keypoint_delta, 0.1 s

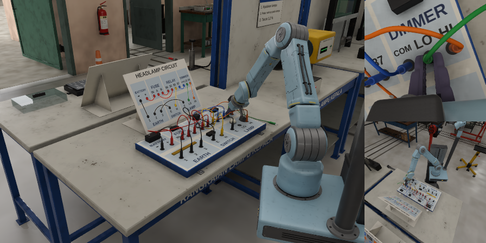R 234 641 1440, -34 81 48, 83 2 56, 10. Base. Camera 666, 0 43 90, 100 0 0

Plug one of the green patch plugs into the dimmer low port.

R500508502510503502493503491 B500500500
